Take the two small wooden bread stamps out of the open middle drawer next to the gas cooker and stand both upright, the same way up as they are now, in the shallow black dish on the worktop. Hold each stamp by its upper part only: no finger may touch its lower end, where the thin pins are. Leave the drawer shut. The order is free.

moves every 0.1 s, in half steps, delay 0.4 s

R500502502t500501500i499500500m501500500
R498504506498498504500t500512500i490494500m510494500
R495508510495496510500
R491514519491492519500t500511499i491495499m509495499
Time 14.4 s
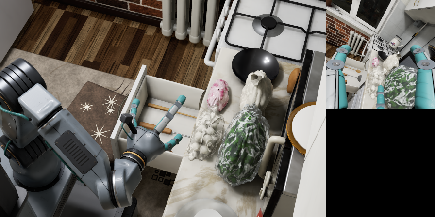C557 R499771424543517589590496457142t500418647i571541647m429541647e418732418

R488520525486490529500t500507499i491495499m509495499
R486524533484486535500t500506500i490495500m510495500
R485526537483486541500t500505500i490494500m510494500
R483528539483484543500t500506500i489494500m511494500
R483528539481484543500t500507500i490494500m510494500
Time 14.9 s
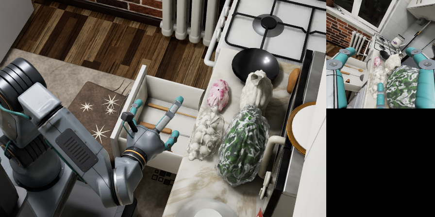C557 R498772426539523589591501459122t500431647i560535647m440535647e418732419

R483530539481484543500t500508500i490494500m510494500
R483530539481484543500t500508500i490494500m510494500
R481532541481486543500t500508500i490494500m510494500
R481534541479486544500t500509500i490494500m510494500
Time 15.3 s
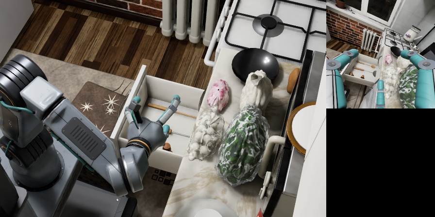C557 R495777433522541589592521467095t500440646i546527647m454527647e419732421

R481534543479486544500t500509500i490494500m510494500
R481536545479488544500t500512500i495497500m505497500
R479538546477488544500t500512500i496497500m504497500
R477540548477490544500t500512500i497498500m503498500
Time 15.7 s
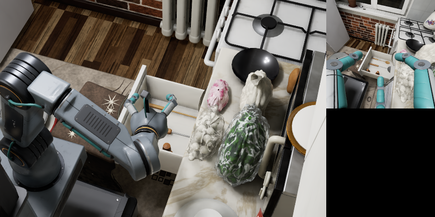C557 R492782438505552585588539471074t500448647i536521647m464521647e422733422

R477542548477490542500t500503500i494497499m506497499
R475544548477490542500t500513496i479488492m521488492
R475546548475492542500t500505499i494496498m506497498
R475548548473492542500t500517495i484490493m516490493
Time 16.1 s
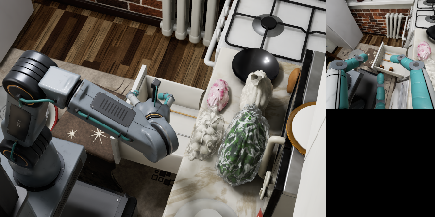C557 R487789446482562576576558471052t500464647i529516647m471516647e427734425

R477548548471494540500t500498502i511506504m489506504
R477550548469494538500t500496502
R477550548468496536500
R479552548466496534500
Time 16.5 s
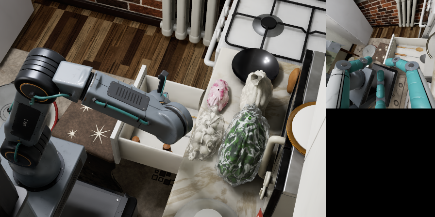C557 R483795453465565567563570466027t500472645i516509643m484509643e432735428

R481552547464498533500
R483552547460498529500
R485554547458498525500
R487554547456500523500
